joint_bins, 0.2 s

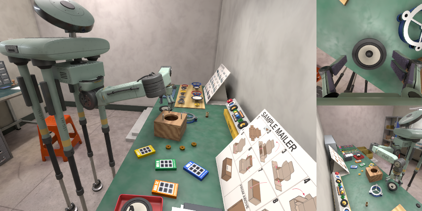R joints -5 105 -88 110 -75 87 53, 451 406 68, 0 0 -100, 88 -48 0, 112. Torso joints 610. Base. Camera 947 -542 533, -47 79 -40, 87 50 -2

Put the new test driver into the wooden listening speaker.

128 126 125 129 125 125 129 237 128 128 128 128
